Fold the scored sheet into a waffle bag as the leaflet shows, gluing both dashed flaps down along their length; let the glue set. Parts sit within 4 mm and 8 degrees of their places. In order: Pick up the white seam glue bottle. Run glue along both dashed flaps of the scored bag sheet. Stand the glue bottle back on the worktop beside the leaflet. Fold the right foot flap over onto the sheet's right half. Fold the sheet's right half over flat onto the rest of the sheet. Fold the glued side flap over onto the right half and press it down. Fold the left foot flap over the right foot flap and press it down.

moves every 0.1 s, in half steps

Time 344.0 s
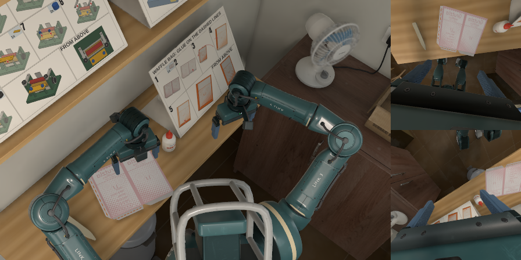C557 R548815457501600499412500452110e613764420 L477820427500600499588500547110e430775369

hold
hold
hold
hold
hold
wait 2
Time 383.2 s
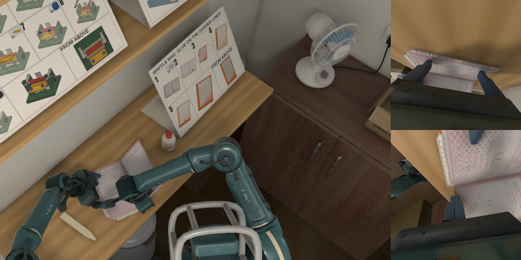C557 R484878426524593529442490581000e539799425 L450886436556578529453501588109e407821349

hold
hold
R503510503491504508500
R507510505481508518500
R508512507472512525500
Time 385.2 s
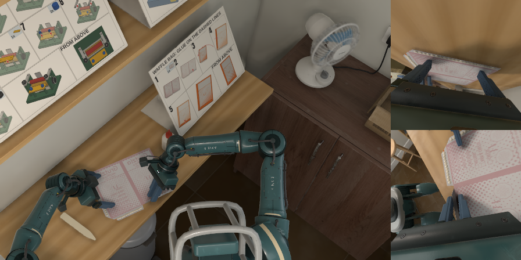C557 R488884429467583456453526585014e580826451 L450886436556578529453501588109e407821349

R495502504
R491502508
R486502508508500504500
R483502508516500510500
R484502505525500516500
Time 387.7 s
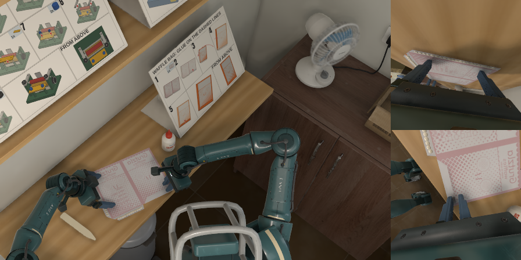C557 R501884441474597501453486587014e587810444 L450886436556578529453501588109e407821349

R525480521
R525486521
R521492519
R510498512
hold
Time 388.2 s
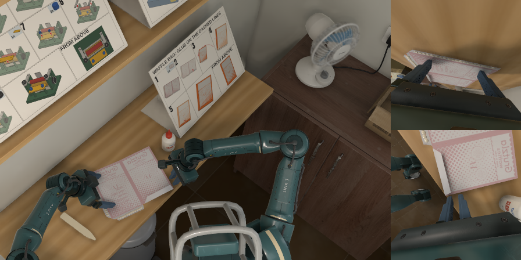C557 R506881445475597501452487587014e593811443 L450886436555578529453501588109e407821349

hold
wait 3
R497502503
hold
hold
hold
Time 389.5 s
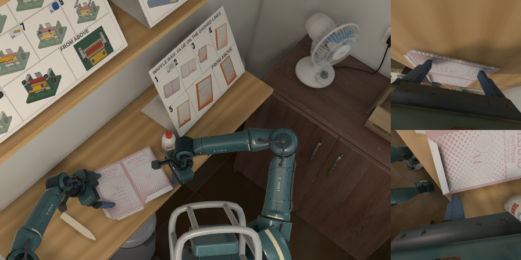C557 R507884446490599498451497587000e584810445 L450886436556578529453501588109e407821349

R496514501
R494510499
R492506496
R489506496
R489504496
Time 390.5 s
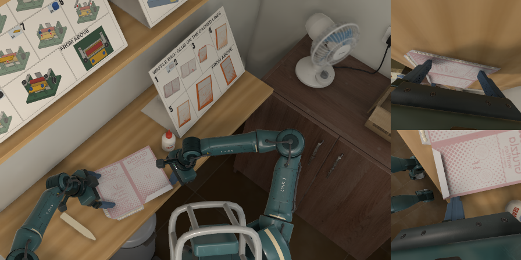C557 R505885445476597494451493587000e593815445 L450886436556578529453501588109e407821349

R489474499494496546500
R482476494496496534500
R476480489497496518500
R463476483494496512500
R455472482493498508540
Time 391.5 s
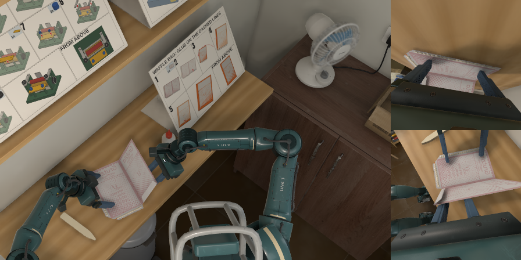C557 R486870440448583481452490587035e587817447 L450886436555578529452501588109e407821349

R432510511488500494540
R440516512491500495540
R445524511493500495540
R453532509496500498540
R462540507498500501534 L502520499
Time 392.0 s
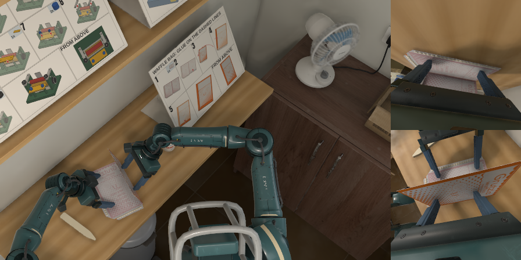C557 R468875443453584473451501587085e568822449 L450886436555578529452501588109e407821349

R474536503 L499508496
R486526498 L494494492498502501460
R493514498500502500500 L479478481500502500460
R495508497 L465464472501504502460
R495508497 L465472466505516509500e488506469
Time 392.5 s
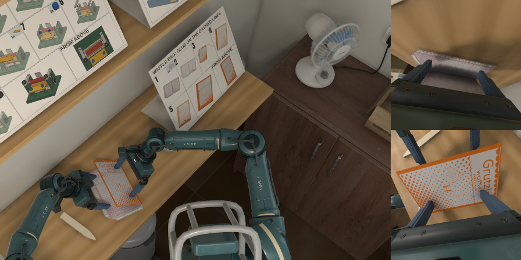C557 R464881443453584473451501587110e564825450 L445882432555579528454501589109e406820344

R495508497 L475484469505532516500
R496510498 L491494476508548522500
R496510498 L506498482510558528460
R496512498 L515504483509564531460
R496514498e492500499 L518502481511570532460
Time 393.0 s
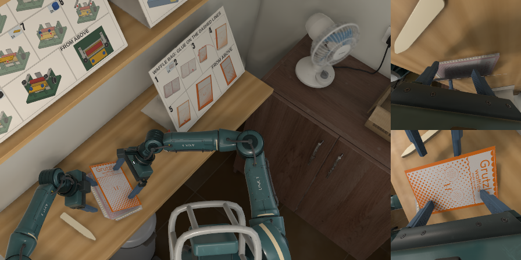C557 R463883442453584473451501587110e563826450 L442879426547587514492488599078e406820345

R495522497 L521506478511572532462
R493530495 L525506477512574531500e516478520
R492534496 L527508476511576532500e518474516
R492538496 L530510473509576531500e516480513
R492536499499504498500 L529512472507574528500e512486508
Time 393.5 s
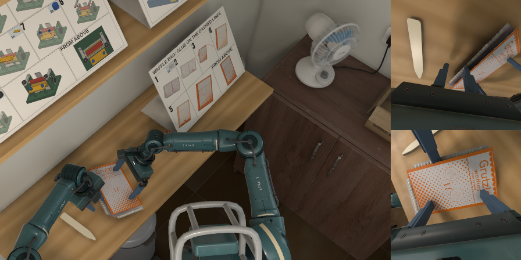C557 R464884442453584472449501586110e563826450 L444880421521598503556485581034e410814349

L531512472507568525500e509486505
L532520482505550516500
L517526496502528509500
L508532501500512503500
R497524500 L505528503500504500500
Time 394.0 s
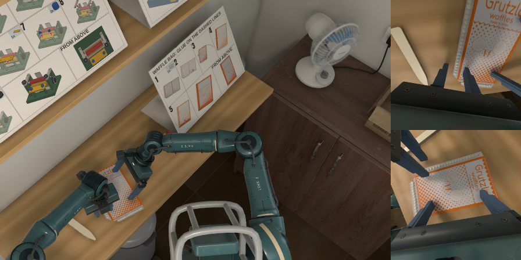C557 R463885442453583472450501586109e562826450 L450885416504600502588495548036e412813351

L503520503
L500514503
hold
hold
L506508501500494500500
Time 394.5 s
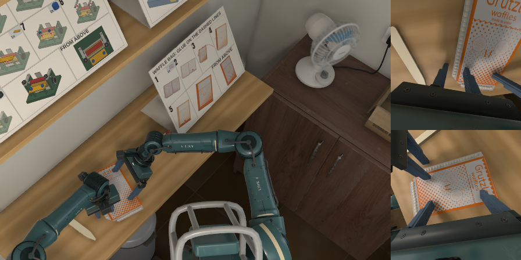C557 R463885442452583472450501587109e562826450 L450887416504600502588496547036e412813352

L514506502498490501500
L518506503499492498500
L515504506
L509504505
L507502505
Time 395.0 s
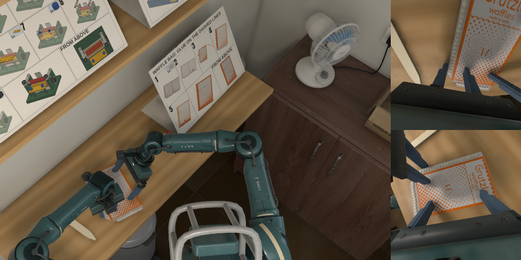C557 R462885442452583472450501587109e562826450 L453887417502600502586497551036e413812354

L504500505
L504498505
L505494503503498495500
L507490505505500491500
L508490507509500482500
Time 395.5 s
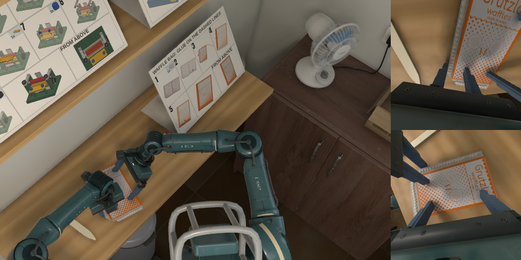C557 R462885442452583472450501587109e562826450 L454885417505600503585494552037e413812353

L509492508512500477500e479516471
L512496508514500479500e482512471
L512498508511500481500
L513500510509500485500
L512502511507500487500
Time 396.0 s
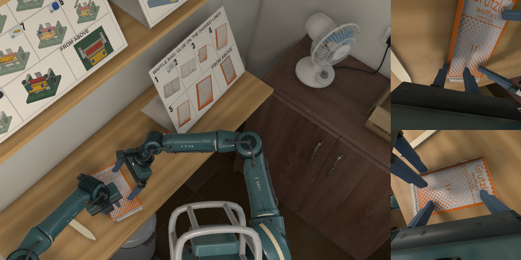C557 R462885442452583472450501587109e562826450 L457884419522597513583474550036e408816347

L510504510507500487500
L508506509508498488500
hold
L503504503500500497500
hold
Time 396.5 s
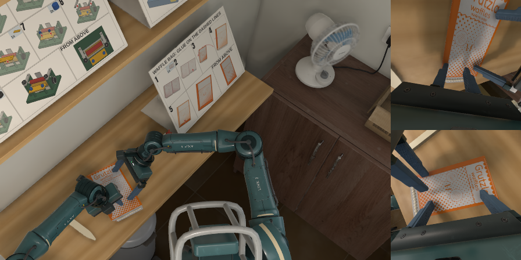C557 R462885442452583472450501587109e562826450 L459884421529594518580466549036e407819346

hold
L498504504
L496502508
L489502519
L483502529
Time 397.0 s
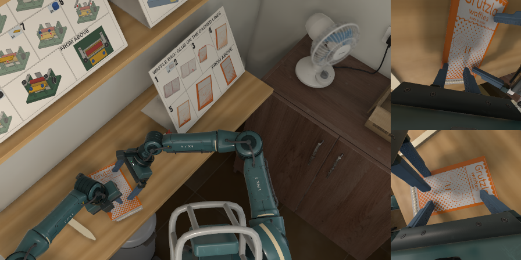C557 R462885442452583472451501587109e562826450 L458884422529594518580466549036e407819347

R500524500 L476502537
L473502543
L471502544
L473502543
L473502543e512500524
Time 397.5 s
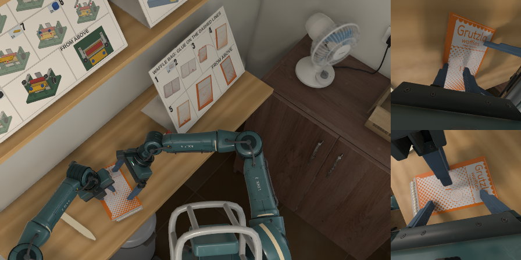C557 R462885442452583472451501587109e562826450 L451884434529594517580466549036e409822353

L474502541
L474502544
L474502544
L473500543
L473502543
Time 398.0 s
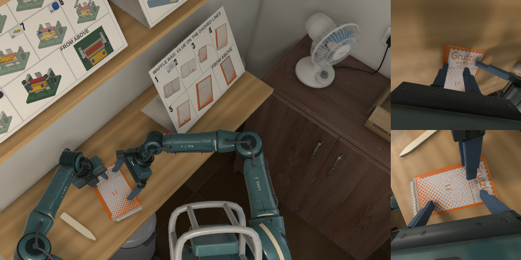C557 R462885442452583472451501587109e562826450 L444884445529594518580466549036e412824361

L478506536
L484510525
L490512516
R500520500500500497460 L493516511
R502504499500500497460 L495516507
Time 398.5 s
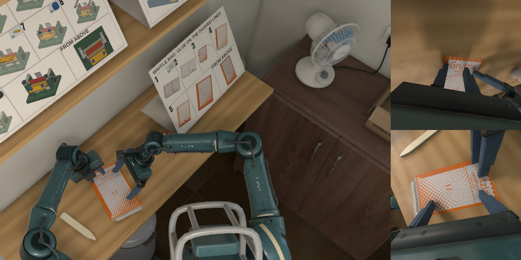C557 R462885442452583472451501587104e562826450 L442885449529594517580466549035e415826366

R500488497502500496460
R507472487505500491460
R517466471512500486460
R529480453518498478460
R536496440520496471500
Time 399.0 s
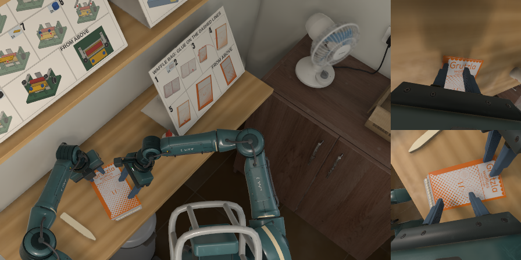C557 R467879434464591481450499587056e561816446 L441885450529594517580466549035e415826366

R541504433525496467500e469428455
R546508432526498466500e463428448
R537516447521498472500e465450456
R525524464513498482500
R513528482507500489500
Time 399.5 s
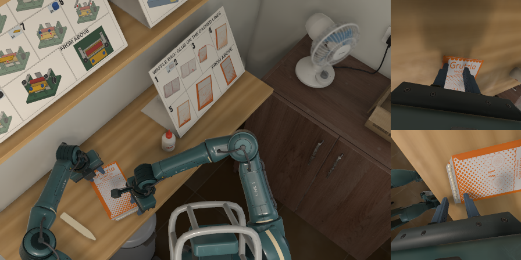C557 R477883420487599499448495585036e553802435 L441885450529594518580466549035e415826366

R502528493
R499522498499500498500
R498514501
hold
hold
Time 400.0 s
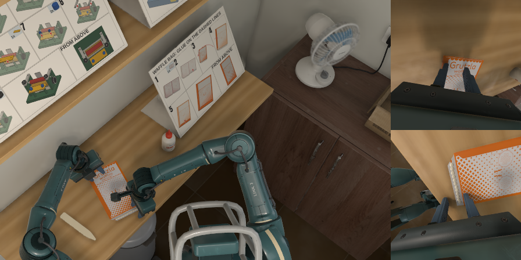C557 R477886419489599499448495585036e551803435 L441885450529594518580466549035e415826366

R492508512
R485506520500502500500
R483504524
R487504518
R491504515
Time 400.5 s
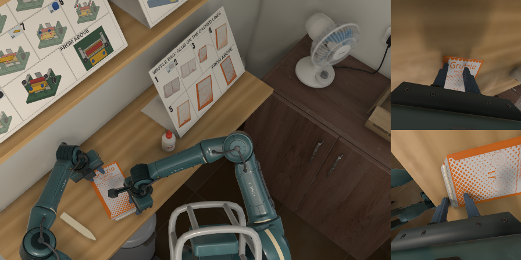C557 R475886422489599498448496586037e550804436 L441885450529594518580466549035e415826366

R493502511
R495500507
R497496505503500503500
R495490507508500507500
R493486508513500510500
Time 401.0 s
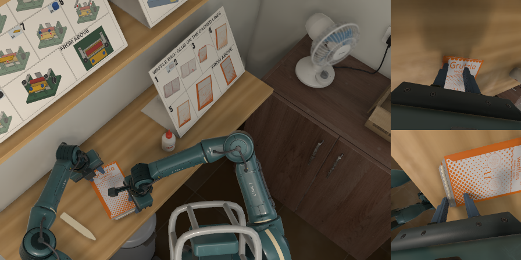C557 R474885423487599502449492585037e550803436 L441885450529594518580466549035e415826366

R493488511516500513500
R492490512517500515500
R490496516512498518500
R490500516505496522500
R491502518498496520500e526504513
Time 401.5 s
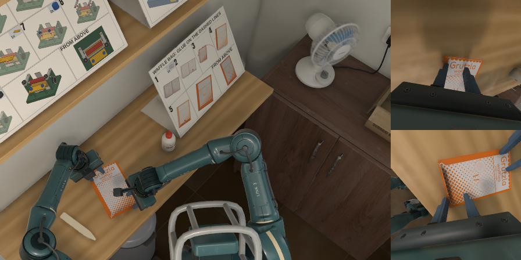C557 R472883427470595511450475583036e555799434 L441885450529594518580466549035e415826366

R491504518493496516500e524510517
R491506515491496515500e525518521
R493506511491496515500e525520521
R497506505
R497504503498498504500
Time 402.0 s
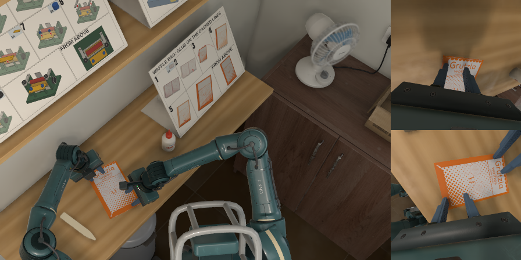C557 R471884429460591504451475583036e560803438 L441885450529594518580466549035e415826366

R494500502
R492494499498498504500
R478492489495498507500
R462492479492496512500
R452496472491496515500
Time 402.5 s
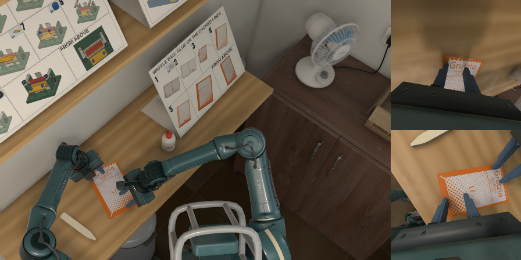C557 R465882426453588499450475583036e560805440 L441885450529594518580466549035e415826366

R449498472491496518500
R457504475493496513500
R472510484493496508500
R485512491
R496512498
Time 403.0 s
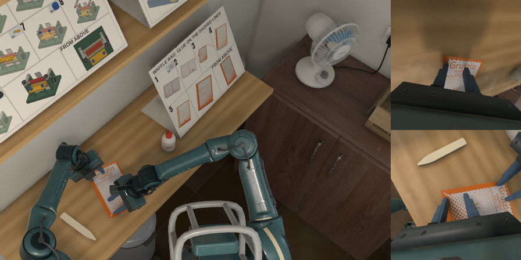C557 R457883421446584493450475583036e554809441 L441885450529594518580466549035e415826366

R498508501
hold
hold
hold
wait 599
R501500502 L499510498
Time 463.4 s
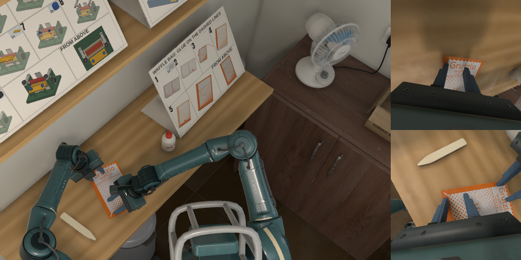C557 R457883421446584493450475583036e554809441 L441885450529594518580466549035e415826366

R501494502 L500502497
R506482501 L499486496
R510468500500500500540 L497468490500500500540
R528458500500500500540 L491454476500500500540
R550454501499500498540 L483450460498500501540e486470460
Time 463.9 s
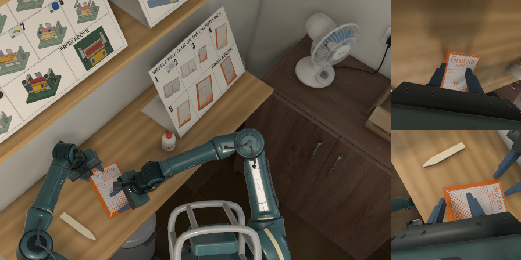C557 R461876421446584493450475583054e559807441 L440878447529594517580466549051e414823363

R568452502496500498540e575478501 L473448437498502501540e478468441
R582452503496500498540 L465446421498502504540
R592450503496500498540 L461448416497500505540
R598448504495500497534 L462448418495500504537
R595450503 L462450420497500503500
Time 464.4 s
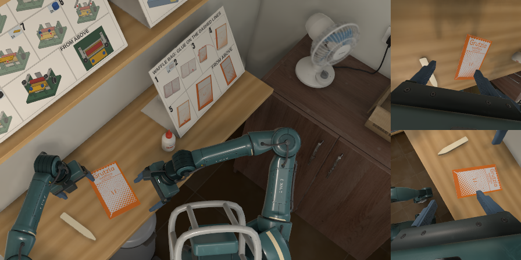C557 R482863422447584490450479584094e584804440 L431864428526595516582470549091e407817344

R592452503496500495500 L462450420498502504500
R581458502496500495500e584512484 L463452422497502505500e491490435
R572464504495500497500e570512482 L466456429495500504500e495492443
R552474501 L477470449e496498460
R531484501 L486484470
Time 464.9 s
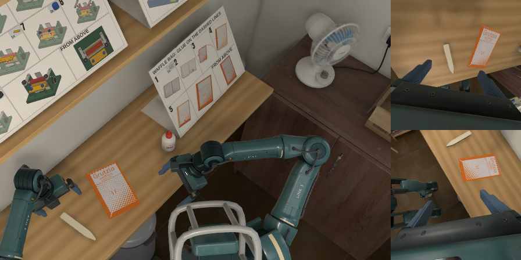C557 R503852422449585487450482585110e606807436 L421852408523596514583473549110e404816328

R514494502 L492494486
hold
L500498500
R500500500
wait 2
R500498500
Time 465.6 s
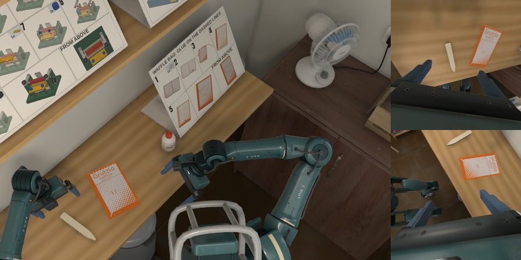C557 R505852423449585487450483585110e607808436 L421851407523596514583473550110e404816327

hold
hold
hold
hold
hold
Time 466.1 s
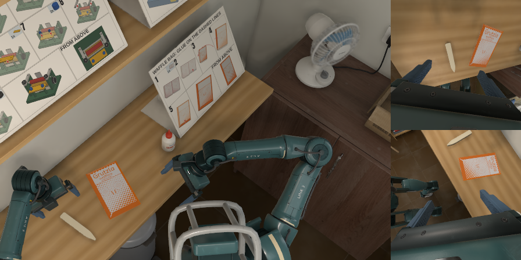C557 R505851423449585487450483585110e607808436 L421851407523596513583473550110e404816327

hold
hold
hold
hold
hold
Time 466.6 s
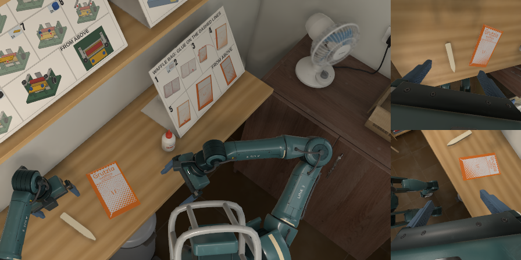C557 R505851423449585487450483585110e607808436 L421851407523596513583474550110e404816327

done
